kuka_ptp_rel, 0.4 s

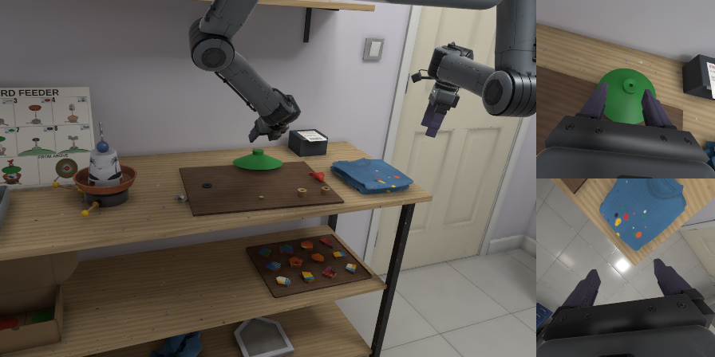R joints -27 -5 7 127 53 -99 57, 248 -309 232, 9 13 -99, 87 -48 2, 94. L joints 32 26 -92 77 30 -54 -106, 516 138 127, 75 11 -66, 14 -99 0, 60. Torso joints 686. Base. Camera -780 553 576, 86 -30 -40, -30 -95 7

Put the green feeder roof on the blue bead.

R: PTP_REL {A1 0.01, A2 0.01, A3 0.05, A4 0.00, A5 0.00, A6 -0.03, A7 -0.03}
L: PTP_REL {A1 0.34, A2 -2.44, A3 -0.58, A4 -5.14, A5 -1.79, A6 4.71, A7 0.55}
